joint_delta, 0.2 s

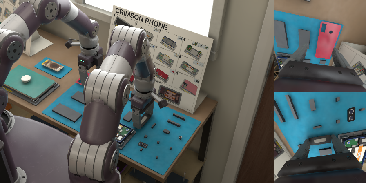R joints -14 41 27 83 0 29 -75, 478 -85 18, 0 0 -100, -100 2 0, 73. L joints -2 40 22 77 1 40 -90, 524 175 68, 0 -1 -100, 100 -2 0, 84. Torso joints 712. Base. Camera -397 -586 1066, 63 38 -67, 52 -85 1

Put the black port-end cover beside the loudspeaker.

R500500500500501501500495
